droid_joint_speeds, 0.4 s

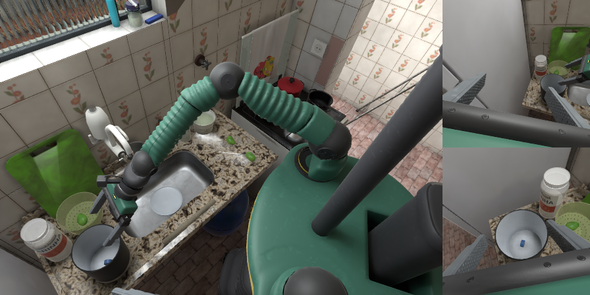R joints 4 64 41 87 115 -6 16, 628 135 1109, 42 54 -73, 79 -61 0, 110. L joints 126 80 130 144 -80 53 -172, 403 357 1398, 84 1 -54, -22 -90 -37, 110. Torso joints 872. Base. Camera 219 339 1906, 16 -60 -78, -95 -31 5

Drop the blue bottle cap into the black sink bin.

done
